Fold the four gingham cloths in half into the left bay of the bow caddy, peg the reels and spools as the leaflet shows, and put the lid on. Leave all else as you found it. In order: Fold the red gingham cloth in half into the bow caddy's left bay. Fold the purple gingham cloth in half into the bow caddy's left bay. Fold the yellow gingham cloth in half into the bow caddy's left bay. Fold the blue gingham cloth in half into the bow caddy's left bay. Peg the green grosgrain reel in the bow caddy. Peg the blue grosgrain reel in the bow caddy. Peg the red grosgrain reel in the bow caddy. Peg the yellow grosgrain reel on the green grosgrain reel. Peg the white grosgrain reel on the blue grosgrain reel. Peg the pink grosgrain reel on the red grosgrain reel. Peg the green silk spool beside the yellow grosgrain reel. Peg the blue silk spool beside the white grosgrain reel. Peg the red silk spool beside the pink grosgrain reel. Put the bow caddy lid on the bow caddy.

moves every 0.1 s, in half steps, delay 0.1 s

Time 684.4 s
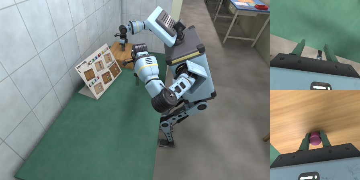C543 R472703623501600501521499598036e547642638 L507660444500600500507500600064e538634379

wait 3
R500504500
R500506500
R500508500
R500510500
R500512500
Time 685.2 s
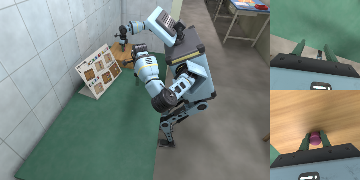C543 R472704623501600501521499598036e546642638 L508660443500600500507500600064e538634379

R500514500
hold
R500516500
R500518500
R500520500
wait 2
R500518500
R500516500
R500512500
R500510500
R500506500
R500504500
R500500500
R500498500
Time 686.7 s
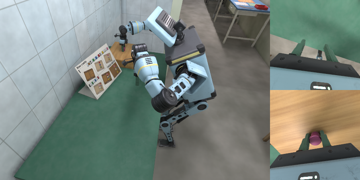C543 R472704623501600501521499598036e547643638 L507660444500600500507500600064e538634379

R500494500
R500492500
hold
hold
hold
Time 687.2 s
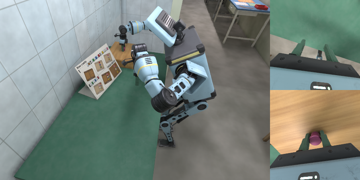C543 R472704623501600501521499598036e547642638 L507659444500600500507500600064e538634379

R500492500
R500490500
R500490500
hold
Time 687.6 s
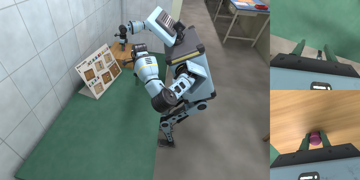C543 R472703623501600501521499598036e547642638 L507660444500600500507500600064e538634379

R499496498
R499500498
R500502500
R502504499
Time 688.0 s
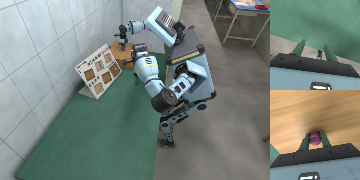C543 R472703623501600501521499598036e547642638 L507660444500600500507500600064e538634379

R500504500e499498498
R500504500e499498498
R500502500e500498500
R500504500
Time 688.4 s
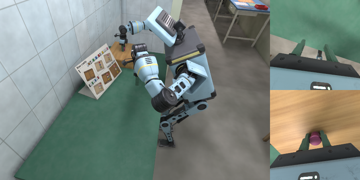C543 R472704623501600501521499598036e547642638 L507660444500600500507500600064e538634379

R500506500
R500510500
R500514500
R500518500
R500522500
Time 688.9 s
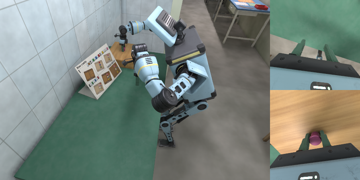C543 R472704623501600501521499598036e546642638 L508660443500600500507500600064e538634379

R500526500
R500530500
R502532499
R502534499
